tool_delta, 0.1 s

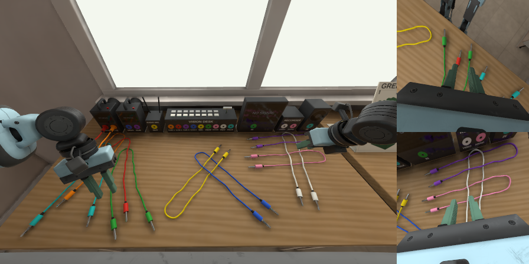R 384 378 299, -1 91 42, 100 1 1, 27. L -263 389 146, 18 91 -38, -90 1 -43, 26. Base. Head 0 46. Camera 504, 0 72 70, 100 0 0

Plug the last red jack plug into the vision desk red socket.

R500499499500500500500 L500501500500500500500 B500487500 E500500
